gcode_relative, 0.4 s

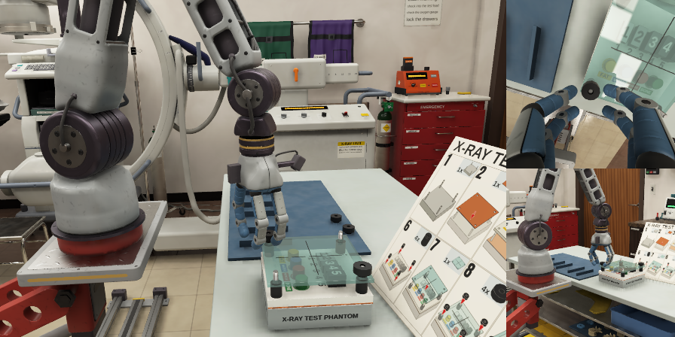R 586 -98 101, 1 0 -100, 35 -94 0, 38, tips 18 -27 146, 18 27 147, -18 26 146, -18 -26 146. Base. Camera 540 -774 405, 5 96 -26, 100 -6 -3

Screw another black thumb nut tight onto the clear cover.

G91 G1 X10.6 Y-9.3 Z0.1 A-0.1 B0.1 C47.6 S37.7
